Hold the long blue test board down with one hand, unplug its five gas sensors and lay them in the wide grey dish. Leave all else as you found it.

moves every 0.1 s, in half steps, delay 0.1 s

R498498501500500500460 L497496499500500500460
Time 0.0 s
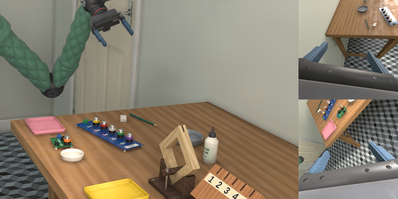C517 R379600541565568533506539408110e233624522 L476579709558555440418534453110e396653793

R507498505499500498460 L496502489503502501460
R522498510496500498460 L495512471504506502460
R540500518495502499500 L493522447506512503460
R557502523494504497460 L492530426509516504460
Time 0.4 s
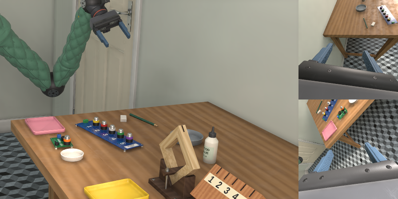C517 R383601542566568532507537408078e236625522 L475582705555557439417534456074e397652793

R571502531493504495460 L491534411512520505460
R577502534490504494460 L489538405514522504500
R584502538490504494470 L488538399514524504500
R583500536490504494500 L488536399515524505500
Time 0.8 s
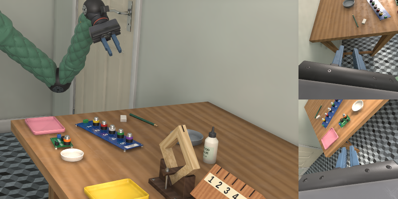C517 R399602549568568526505532405000e249625523 L474590686544565438410534472026e404646794

R584502538490502494500 L489534396516526507500
R583502536488504495500 L487532397516528507500
R583502536489504493500 L487528397516528507500
R584502538489504493500 L486524395516530507500
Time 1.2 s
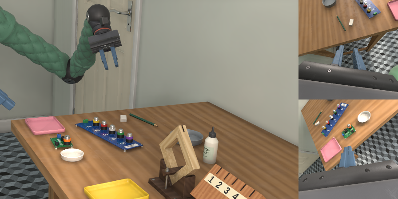C517 R417603556571567520504524403000e266625525 L472598663529574439405532494026e418634792

R577500534490504494500 L489520405516528507500
R567498529491504496500 L490514418513526506500e579412464
R559500526493502495500 L489508428512524505500e572404468
R550498522493502495500 L489504440512520505500e563408469
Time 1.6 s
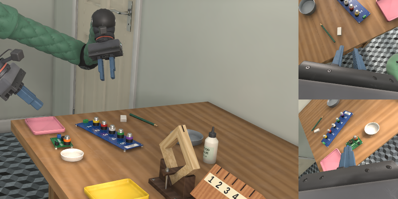C517 R433604563574566513502517402000e282624529 L470604644514582444405526515026e436614787

R541496520494502497500 L493498451509518504500e551420469
R535498517496502498500 L493498460507516505500e539460459
R538498518495502496500 L494496462507514505500
R542502517495502496500 L494498457509516504500
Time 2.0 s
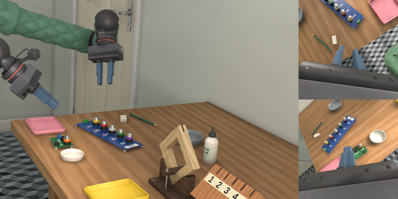C517 R443605567575565510502513401000e291623533 L469605634504586450407521529026e447597781

R547502522494502497500 L494502448509518504500
R552504523494504497500 L493502444512520505500
R556506526493504495500 L492504438513522506500
R566514531490502494500 L490510425516528507500
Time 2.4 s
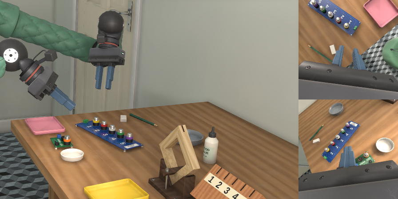C517 R455606572577564506500509400000e300622537 L469606623494590457411515543026e453605763

R569522532490502494500 L488518419517530506500
R562524529491504496500 L488524419517528506500
R548524523493504495500 L489524433515524505500e516504403
R533520518495502496500 L491522452511518503500e514488439
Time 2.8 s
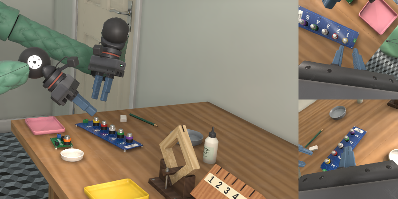C517 R469612578579561500498502400000e311622544 L467611606481594471422503562026e458612737

R518514511496500498500 L497514474505510501500
R508502507 L498506488
R500498500
hold
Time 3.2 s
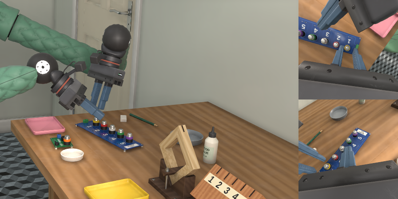C517 R473615580580560498498500400000e314622547 L466614601478595477426500567026e459610728

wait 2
L496496500
R496494500 L496494500
hold
R496494500 L497494502
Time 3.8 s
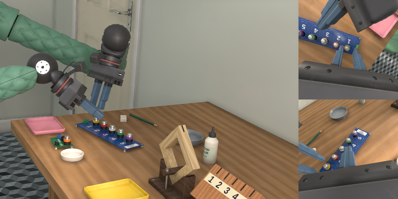C517 R473614579580560498498500400000e314622547 L466614601479595476426500567026e459610728

hold
hold
R508512502 L497500499
R516526504 L498504501
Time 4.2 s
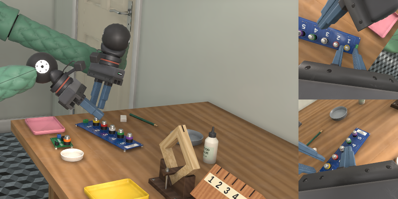C517 R473614579580560498498500400000e314622547 L466614601479595476426500567026e459610728

R519540505 L498510501502500499500
R516540504 L499512503
R508538502 L498512501
R501528502 L498510501
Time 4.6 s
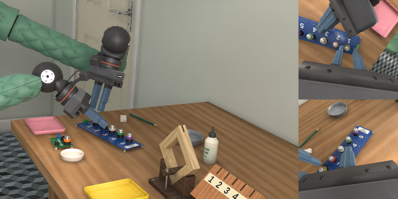C517 R477622580580560498498500400000e316625550 L466616601479595477426500567026e459611729

R498520501 L498506501
R497516502 L498504501
R497516502
R497520499
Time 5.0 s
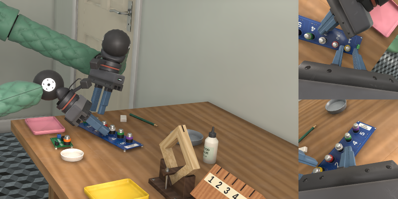C517 R477627580580560498498500400000e315627551 L466619601479595477426500567026e459611730

R499522498
R501522497
hold
hold
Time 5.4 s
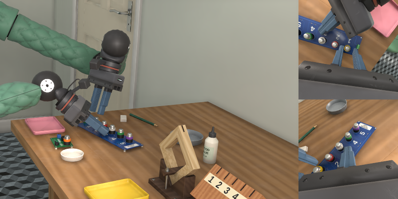C517 R477627580581558498498500400000e314628552 L466619601479595477426500567026e459611729

L498504501
L498512501500498500500
L500516500
L499514498
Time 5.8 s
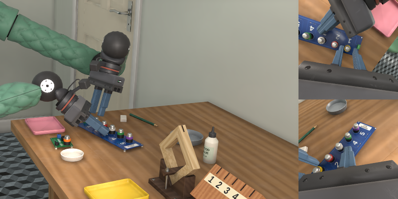C517 R477627580581558498498500400000e315628552 L466621601479595477426500567026e458612730

L497510499
L498506501
hold
hold
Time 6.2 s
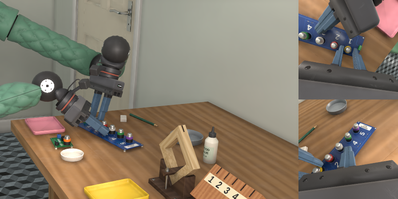C517 R477627580581558498498500400000e315628552 L467623601479595477425500567026e458613731

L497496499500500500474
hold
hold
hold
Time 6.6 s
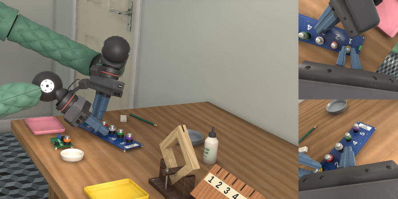C517 R477627580581558498498500400000e315628552 L467624601479595477425500567013e458613731

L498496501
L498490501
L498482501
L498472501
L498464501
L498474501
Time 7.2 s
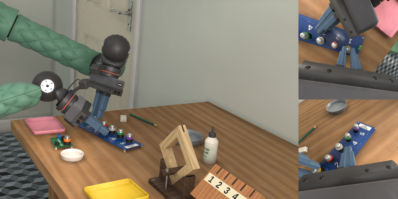C517 R477627580581558498498500400000e314628552 L467621601479595477425500567012e458612730

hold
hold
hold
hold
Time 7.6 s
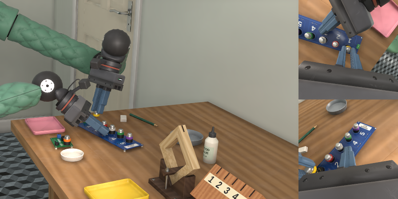C517 R477627580581558498498500400000e315628552 L467618601479595477425500567013e459611730

L497498499
L496498498
hold
hold
hold
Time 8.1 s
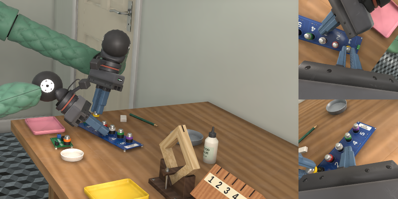C517 R477627580581558498498500400000e315628552 L466619601479595477425500567012e459611729

L510480497
L526466492500498500500
L552470486500496500500
L578484479499494498500
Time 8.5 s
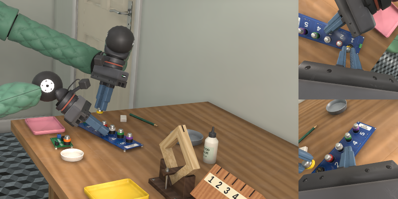C517 R477627580581558498498500400000e315628552 L470615600479595477425499566012e460610727

L594494474497492499500
L597496472497492499500
L601498472497492499500
L600498473499492498500e504490438
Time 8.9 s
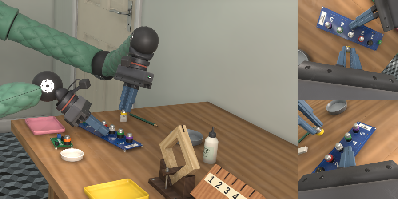C517 R477627580581558498498500400000e315628552 L490614594479594475422500562012e461607720

L601496472499492498500
L597498472499494498500
L597498472497494499500
L600498473497492499500
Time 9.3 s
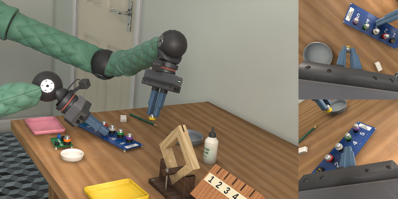C517 R477627580581558498498500400000e314628552 L512614588480594473419499558012e462603708

L587512476499492498500
L565528481501494497500
L538536490
L514538497499498498500
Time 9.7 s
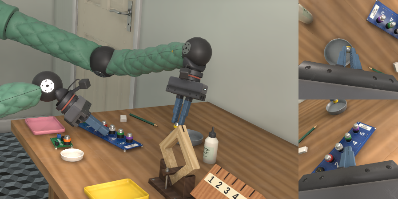C517 R477627580581558498498500400000e314628552 L529618583480594471416499555012e463597695

L501532502
L498520501
L497512499
L497506499500500500510
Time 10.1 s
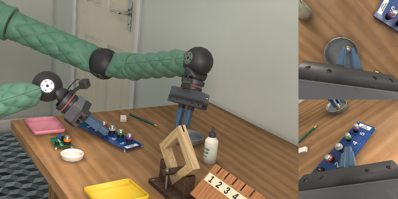C517 R477627580581558498498500400000e314628552 L530624583481594471416500554012e462599695

L497500499500500500506
hold
hold
L498498501
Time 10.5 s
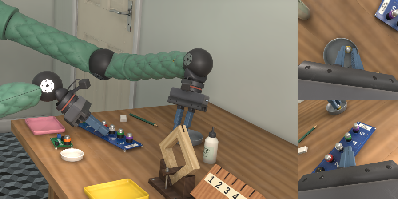C517 R477627580581558498498500400000e314628552 L530625583481594471416500554018e462600695

hold
hold
hold
hold
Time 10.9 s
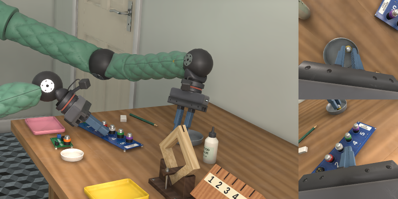C517 R477627580581558498498500400000e314628552 L530625583481594471416500554018e462600695

L498484501
L496470500500500500508
L483458503e500496488
L468458504500502500500
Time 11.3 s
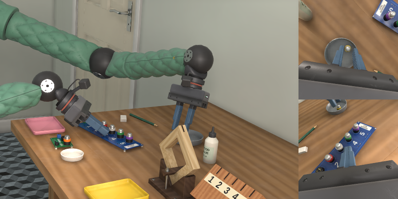C517 R477627580581558498498500400000e314628552 L529622583481594471416500554026e462599695

L443468509502506499500
L418480514502508499500
L404492518500508500500
L398496519500508500500
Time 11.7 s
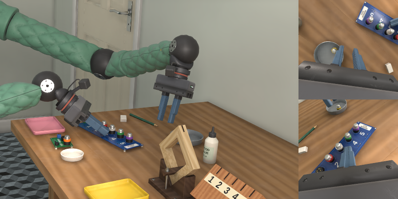C517 R477627580581558498498500400000e314628552 L516616586481594472418500557026e463601701

L396498520502508499500
L394498519501508502500e491530533
L395498518501508502500e489530529
L397500517501508502500
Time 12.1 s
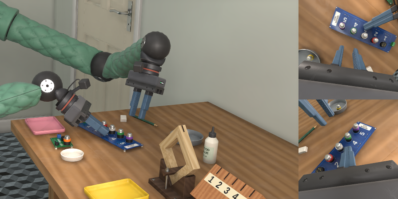C517 R477627580581558498498500400000e314628552 L494616590480594474422501562026e461607713

L408500516501508502500
L421504515501506502500
L443510509501504502500
L464514505501504502500
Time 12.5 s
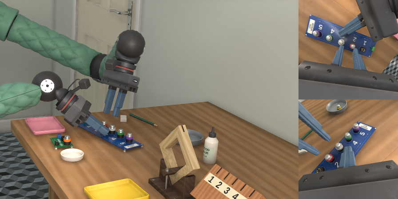C517 R477627580581558498498500400000e315628552 L476617593479595475425501566026e460610720

L481510504
hold
L498498501
hold
hold
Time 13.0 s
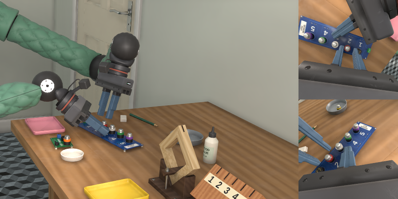C517 R477627580581558498498500400000e315628552 L473619594478595476426500567026e459612722

L497504499
L497512499
L498516501
L500516500
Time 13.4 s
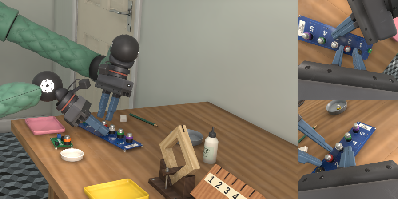C517 R477627580581558498498500400000e315628552 L473621594478595476426500567026e459612722

L500512500
L497506499
hold
hold
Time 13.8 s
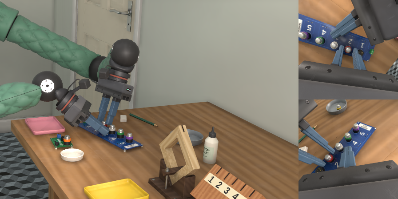C517 R477627580581558498498500400000e315628552 L473624594478595476426500567026e459613722

L498496501499500498474
hold
hold
hold
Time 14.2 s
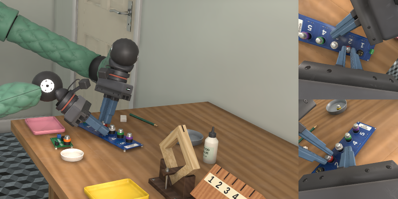C517 R477627580581558498498500400000e315628552 L473624594479595475426501567013e459613723

hold
L497492499
L497484499
L497472499
L498464501
L498472501
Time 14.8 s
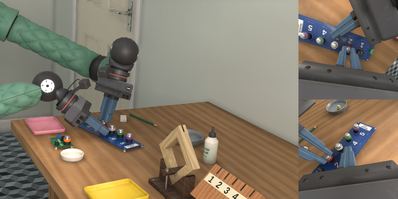C517 R477627580581558498498500400000e315628552 L473622594479595476426500567012e459612722

hold
hold
hold
L510480497
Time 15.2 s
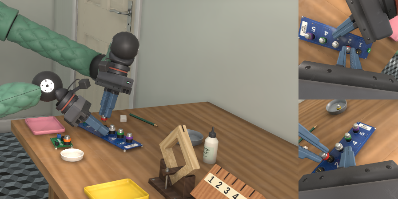C517 R477627580581558498498500400000e315628552 L473619594479595475426500567012e459611722

L526466492500498500500
L555468487500496500500
L577486482500494500500e505492456
L593494477498492501500e504492450
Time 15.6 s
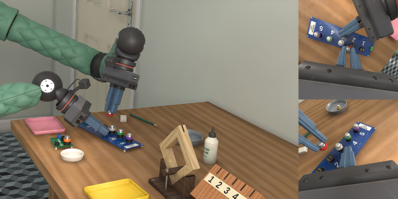C517 R477627580581558498498500400000e315628552 L479614592479594475425500566012e461609718

L597498477498492501500e504488447
L600496478499492498500
L600498478499492498500
L602496477499492498500
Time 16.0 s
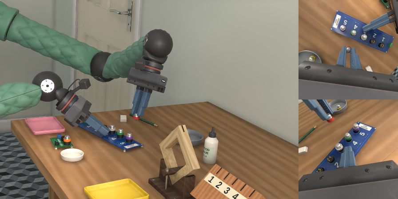C517 R477627580581558498498500400000e315628552 L500614587478594474421499562012e462605709

L603498476499492498500
L602498477499492498500
L597500477497494499500
L584512482499494498500
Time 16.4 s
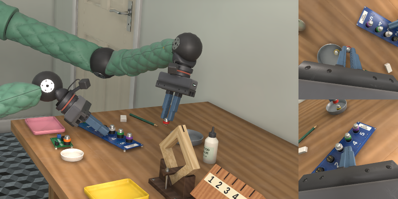C517 R477627580581558498498500400000e315628552 L522614582479594472418499557012e463598696

L567526485499494498500
L539536492
L514538497
L500534500
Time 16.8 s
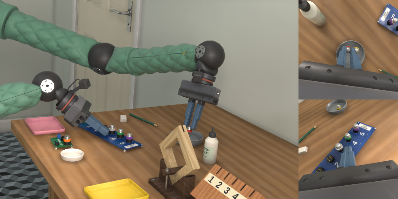C517 R477627580581558498498500400000e315628552 L537619579480593470416499555012e462592685

L498522501
L498512501
L497504499500500500510
L497500499500500500506
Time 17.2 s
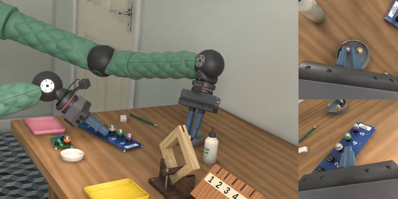C517 R477627580581558498498500400000e314628552 L537625579480593470416500554012e462595686

hold
hold
hold
hold
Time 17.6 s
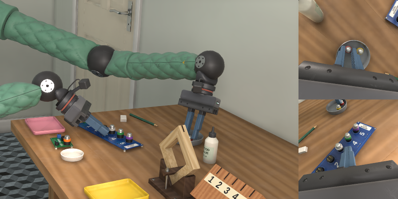C517 R477627580581558498498500400000e314628552 L537625579480593470416500554018e462595685

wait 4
L497496502
hold
hold
hold
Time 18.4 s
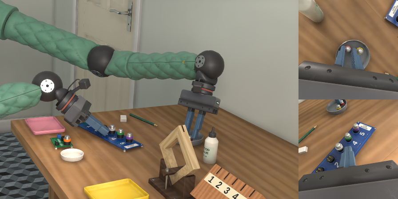C517 R477627580581558498498500400000e315628552 L537625579480593470416500554018e462595686

L497484499
L496472500500500500508
L483458503e498496488
L468456504
L442468508501502497500
